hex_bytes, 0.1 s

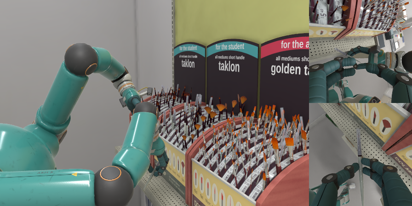R -9 381 1063, 8 87 48, 95 9 -31, 3, tips 0 -10 145, 12 9 146, -12 10 146. L -33 245 1121, 43 69 -58, -3 -64 -77, 19, tips 0 19 129, 12 -17 130, -12 -17 130. Camera 520, 0 15 99, 100 2 0

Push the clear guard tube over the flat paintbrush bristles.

82A8008858147C070DFFF8008008008008008008008008008037D47BB800800800D92800800800800800800800800800
